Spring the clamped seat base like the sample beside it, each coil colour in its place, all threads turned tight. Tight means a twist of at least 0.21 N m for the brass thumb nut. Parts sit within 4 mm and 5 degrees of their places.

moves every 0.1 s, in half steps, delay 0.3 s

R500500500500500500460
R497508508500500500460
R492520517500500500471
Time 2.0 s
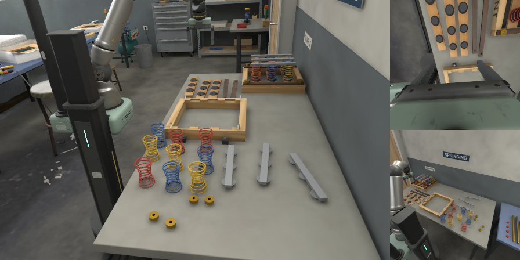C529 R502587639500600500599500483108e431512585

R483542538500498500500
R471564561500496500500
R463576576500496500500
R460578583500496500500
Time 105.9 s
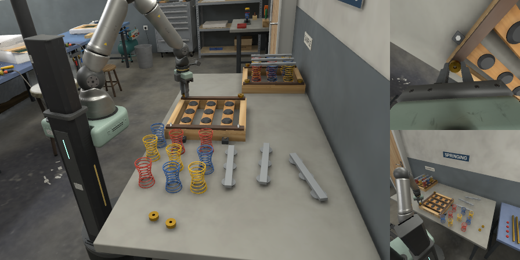C529 R478642600500600500536500407027e428513570

R502502500500616500500
R502502500502616500500
R502502500502616500500
R502502500500616500500
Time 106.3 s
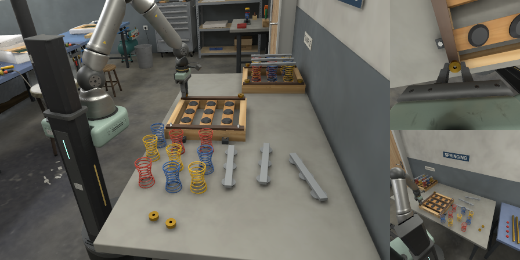C529 R478642600501600500441500419027e424514577

R502502500500616500500
R502502500500616498500e484506528
R502502500500616498500
R502502500502616500500
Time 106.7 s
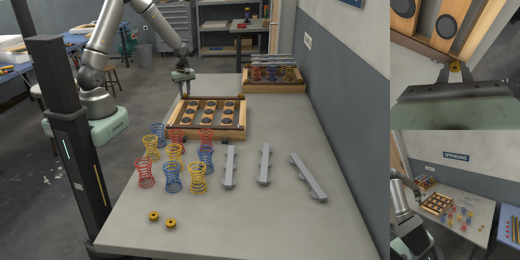C529 R478642600500600500401500483027e420515584

R502502500502616500500
R502502500500616500500
R500502500500608500500
R500502500500568500500e481516536
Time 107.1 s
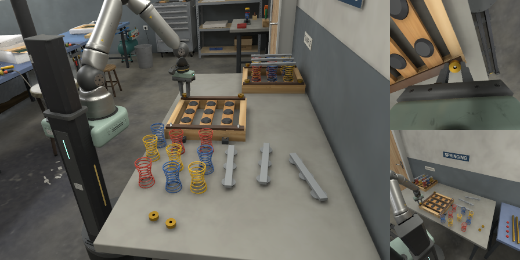C529 R478642600501600501424500566027e416517591

R502500500500514500512
R502502500500454500500
R500502498498406500500
R498500500498386500500
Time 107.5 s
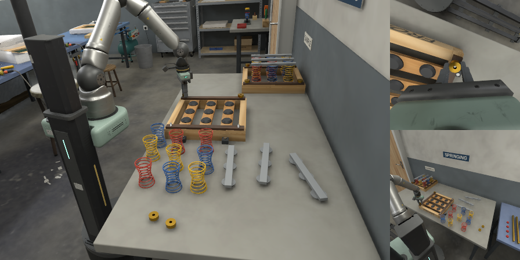C529 R478642600501600500477500597028e413520597

R498500500498384500500
R500500500500384500500
R500500500500384500500
R500500500500384500500
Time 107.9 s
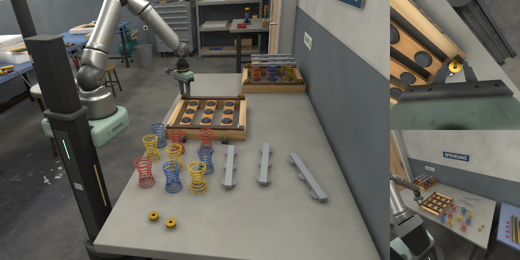C529 R478642600501600500420501561039e417517590

R498500500498384500500
R500500500500384500500
R500500500500384500500
R500500500498386500500
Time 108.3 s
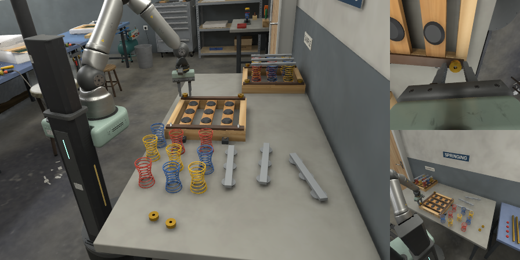C529 R478642600501600500403501477039e420515583

R500500500498386500500
R500500500500384500500
R500500500500384500500
R500500500498384500500
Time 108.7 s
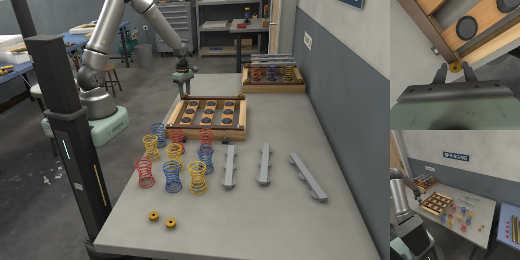C529 R478642600501600500456500410039e424514576

R502500500498384500500
R500500500500384500500
R500500500500384500500
R500500500498384500500
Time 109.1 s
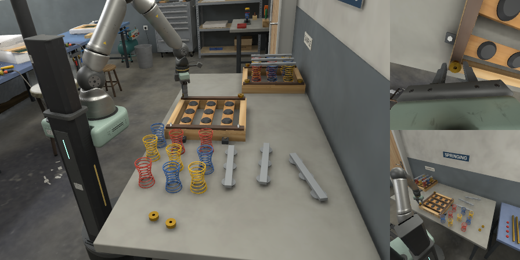C529 R478642600501600500541500409039e428513570

R500500500498384500500e521504465
R500500500500384500500
R500500498500384500500
R498500500498384500500
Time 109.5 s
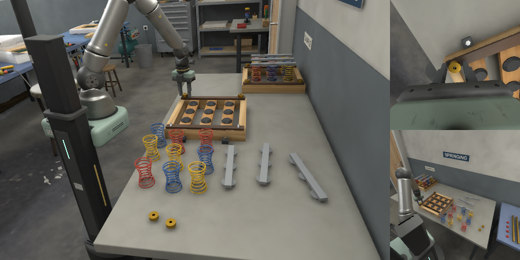C529 R478642600501600500597499475039e432514563

R500500500498386500500
R500500500500384500500
R500502500500384500500
R500502500500386500500
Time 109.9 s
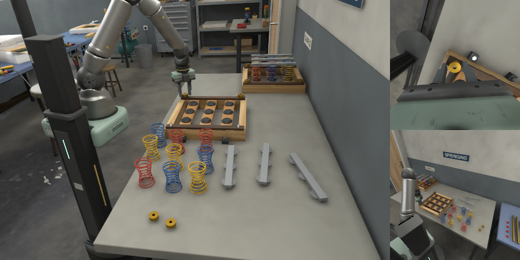C529 R478642600501600500581499559039e436515556

R500500500498386500500
R500500500498384500500
R500500500500384500500
R500500500500384500500
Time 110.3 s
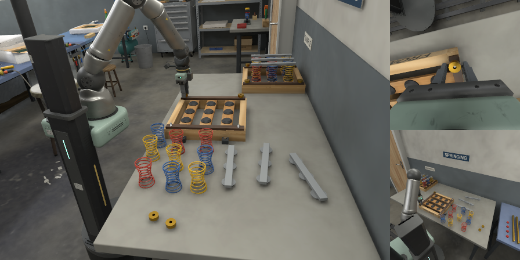C529 R478642600501600500496500600039e441518549

R500500500500392500500e531528452
R500500500500432500500
hold
hold
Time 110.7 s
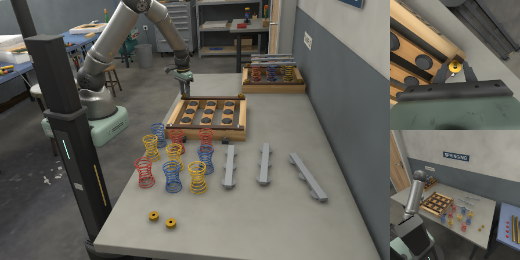C529 R478642600501600500427501569039e447523540

hold
R500500500500500500481e505506491
R500500500500508500500e510512485
R500500500500550500500e500500500
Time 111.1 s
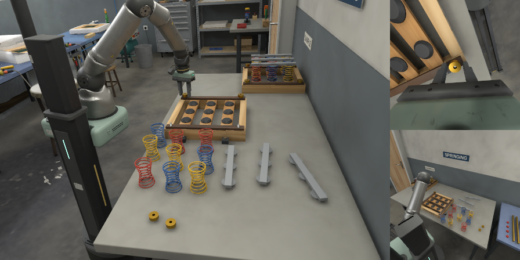C529 R478642600501600500415501553039e448524538

R500500500502594500500
R500502500502614500500
R500502500500616500500e471472548
R500502500500616500504
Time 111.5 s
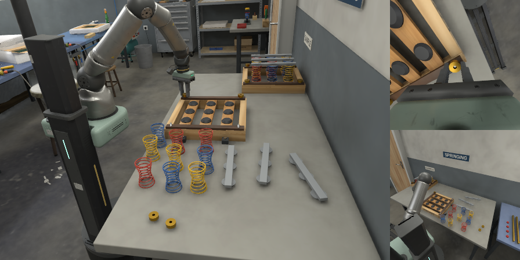C529 R478642600501600500432500573027e447523539

R500500500500616500500
R500500500502616500500
R500500500502616500500
R500500502500616500500
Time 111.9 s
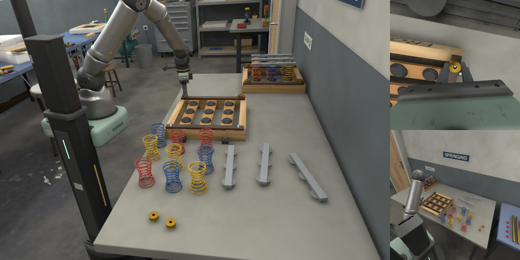C529 R478642600501600500513500599027e441518548

R500500502500616500500
R500500502502616500500
R500500502502616500500
R502500502502616500500
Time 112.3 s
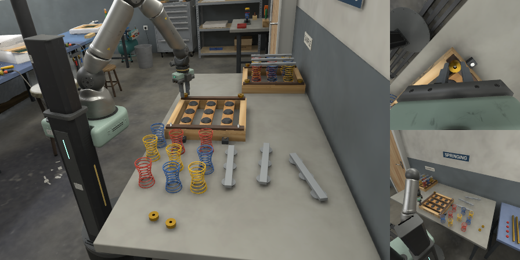C529 R478642600501600500585499553027e436515556

R502500502502616500500
R502500502502616500500
R502500502502616500500
R502500502500616500500
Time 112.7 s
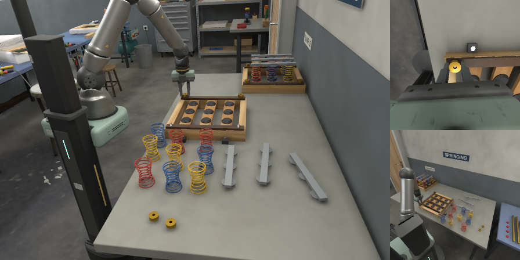C529 R478642600501600500595499468027e432514564

R502500502500616500500
R502500500502614500500e487500522
R502500500502616498500
R502502500502616498500
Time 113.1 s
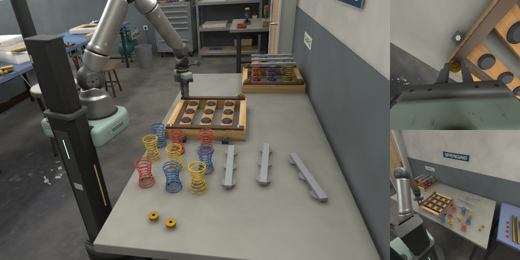C529 R478642600501600500535500406027e428513571

R502502500500616500500
R502500500500616500500
R502500500502616500500
R502500500502616500500
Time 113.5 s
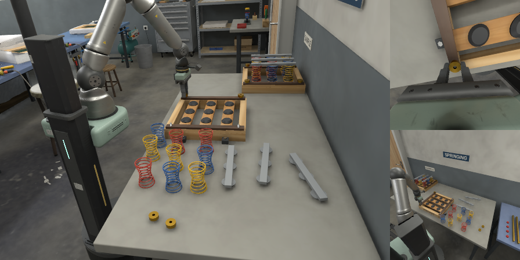C529 R478642600501600500451501413027e424514577

R502502500500616500500e486506528
R502502500500616500500
R502502500500616500500
R500502500500616500500
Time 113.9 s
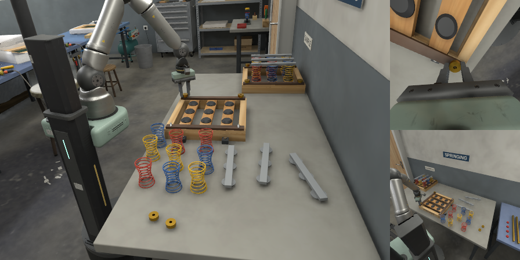C529 R478642600500600501401501483027e421515583

R500502500500616500500
R500502500500616500500
R500502500500608500500
R500502500500566500500e483514532
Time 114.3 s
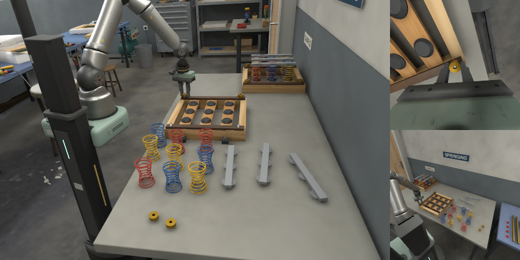C529 R478642600501600500425500566027e416517591

R500500500500516500512
R500500500500458500500
R500502500500410500500
R500502500500390500500
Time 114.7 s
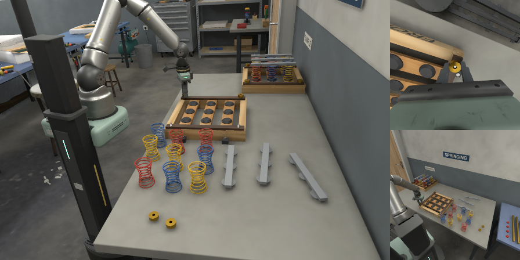C529 R478642600501600500477500597029e413520597

R500500500498388498500
R500498500498390498500
R500500500500390500500
R500500498500388502500
